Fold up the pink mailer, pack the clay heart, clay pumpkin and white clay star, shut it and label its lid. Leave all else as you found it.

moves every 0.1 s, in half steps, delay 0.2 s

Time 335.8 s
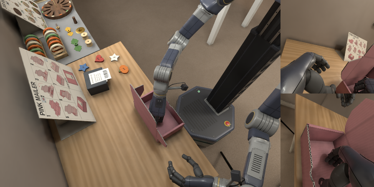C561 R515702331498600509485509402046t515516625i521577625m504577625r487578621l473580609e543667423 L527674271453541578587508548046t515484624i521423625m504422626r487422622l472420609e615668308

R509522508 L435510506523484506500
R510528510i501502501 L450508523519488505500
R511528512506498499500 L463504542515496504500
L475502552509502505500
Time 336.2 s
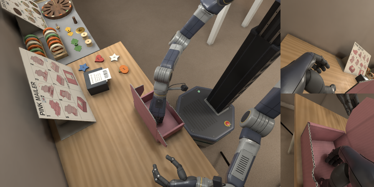C561 R515703331497600506484506401045t515516625i520576625m504577625r487578621l473580609e545668424 L512675271443523579581502558046t515484624i521423625m504422626r487422622l472420609e608665308

Ri502502501 L502500548503504503500
L528496538500504500500
L539496535500506500500
L537496540t500501501
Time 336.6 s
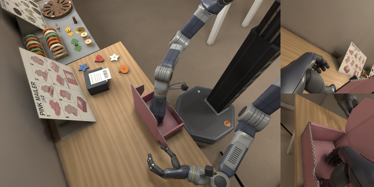C561 R515703331496600505484504401046t515516625i520577625m504577625r487578621l473580609e546669425 L509675280443517580582500558046t515484624i521423625m504422626r487422622l472420609e608668314

Ri502503502 L526498547
Ri503503502 L514498553500502500500t501503501
L497498554
L481498554t502505501
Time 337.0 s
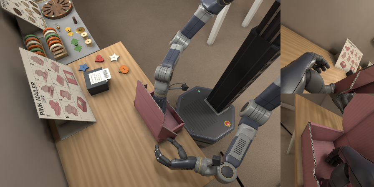C561 R515703331496600505484504401045t515516625i520576625m504577625r487578621l473580609e546669425 L517675290445517582583500556043t514480624i521423625m504422626r487422622l472420609e615673321

Ri503504501 L471500548t503506501
L467500540500498500500t503505500
L478500523
L491500508500498500500
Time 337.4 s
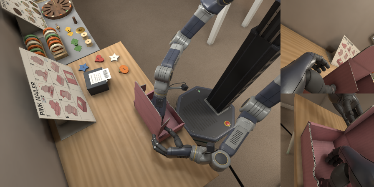C561 R515703331496600505484504401046t515516625i521577625m504577625r487578621l473580609e546669425 L513674300445518582583501555047t515485625i521423625m504422626r487422622l472420609e617675326

hold
hold
L493492505t500501500i500504500m500505500r500504500l500505500
L485484509t499499500i500505500r500505500l500506500
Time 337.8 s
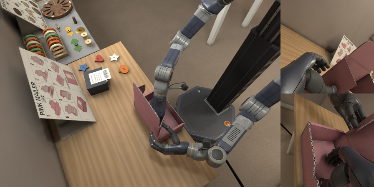C561 R515703331496600505484504401046t515516625i521577625m504577625r487578621l473580609e546669425 L511674302444518581583501556049t516486624i521423625m504422626r487422622l472420609e617675327

Ri503504502 L484480510i500505500m500506500r500505500l500506500
L486480507t500499500i500505500m500506500r500505500l500506500
L490480502i500505500m500506500r500505500l500505500
L492478501i500505500m500506500r500505500l500505500
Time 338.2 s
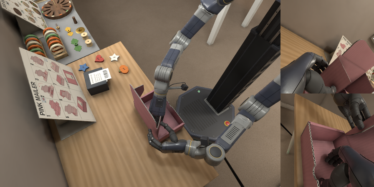C561 R515703331496600505484504401046t515516625i521577625m504577625r487578621l473580609e546669425 L509672303445518581583501556044t514487624i521427625m504428626r487427622l472426609e616675327

Ri502505501 L493478499i500505500m500506500r500505500l500505500
L493478496500502500500i500506500m500506500r500505500l500505500
L494478498i500506500m500506500r500505500l500505500
Ri502505500 L494480498501502498500i500506500m500506500r500505500l500505500
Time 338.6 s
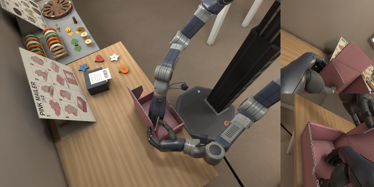C561 R515703331496600505484504401046t515516625i521577626m504577625r487578621l473580609e546669425 L506667303445518581583501556037t514488624i521434626m504436626r487434622l472433609e615674326

L496486499500504500500i500501500m500506500r500506500l500505500
L500492500500504500500t502493500i500502499m500501499r500508500l500506500
L502494501502506501500t502486498i500504498m500501498
L500496503502506501500t502480498i499507498m501502498
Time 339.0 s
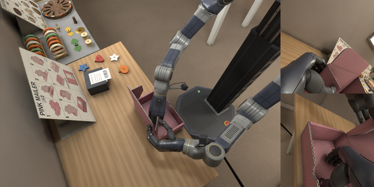C561 R515703331496600505484504401046t515516625i521577625m504577625r487578621l473580609e546669425 L505663303447518583584500554033t514488624i521439626m504442626r487440622l472440609e613673324

L500496503500506500500t501483497i499508497m501504498r501504499
L502496501500506500500t501487498i500510498m500506499r501505498l500502500
Lt500491498i500509498m500506499r501505498l500504500
Ll500505500
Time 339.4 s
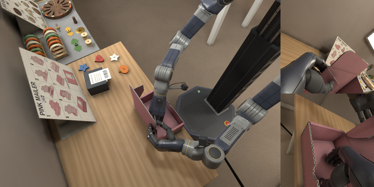C561 R515703331496600505484504401046t515516625i521577625m504577625r487578621l473580609e546669425 L506662304451517585587500550014t515473623i520444624m504444624r488446622l472443609e611672322

Lt500491498i499507498m500505499r500503499l500505500
Li500507499l500504500
Lt501491499m500505500
Lt501490498i500508498m500506499r500499501
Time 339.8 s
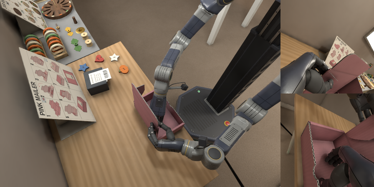C561 R515703331496600505484504401046t515516625i521577625m504577625r487578621l473580609e546669425 L506662304452517586587500549004t514469622i520450623m504450624r488450620l472449609e611672322

Ri502505502 L501500498i499508497
L501500498t500487497i499509497m501507498l500501500
hold
Lr500501500
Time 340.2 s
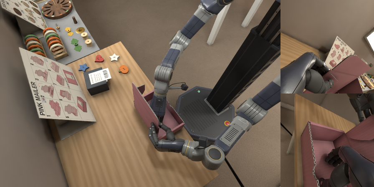C561 R515703331496600505484504401046t515516625i521577625m504577625r487578621l473580609e546669425 L506662304451517586587500549003t514470623i521452624m503452625r488449621l472451609e611672322

L501500498t500486496
hold
R511512506t500492500i502514500m500508500r500508500l500508500
R511482506508500496500t500484500i502524499m500516500r500516500l500515498 Lm500507496r500501500
R509450502503508497500i502525498
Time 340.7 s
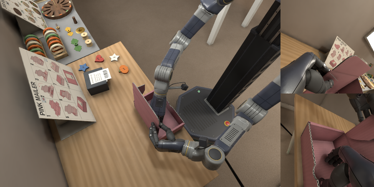C561 R515703331496600505484504401047t515516625i521578626m504577625r487578621l473580609e546669425 L506662303451517586587500549003t514470624i522453625m504452626r488450621l472451609e611672322

R497422500493522499500i499509499l500506498e485490496
R496424502487532500500i498495500e494494501
R494434501484534500500i498492501e503500500
R505450509482532503500i499494500
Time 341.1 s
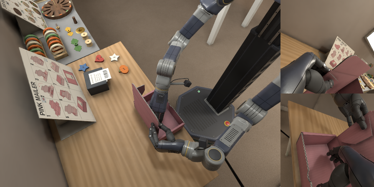C561 R516693331498600504477504403081t515501625i523602625m504592625r487593622l473594607e544668424 L506662303451517586587500549003t514471624i522453625m503453625r488451621l472451609e611672322

R524464527481528510500i500498500
R536474545480528512500 Li499506498m502507496r500501500
R534482553480528512500
R514490565484528510500
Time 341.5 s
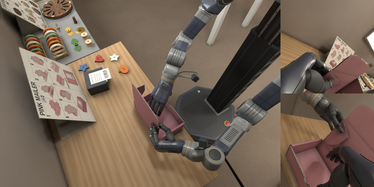C561 R518681335493599489452487413078t515500624i521593625m504593625r487593621l473593608e550671427 L506662303451517586587500549003t514471624i522453625m503453625r488451621l472451609e611672322

R485498581491526508500
R461502592495524506500
R453502596496524505500
R451500592499526502500
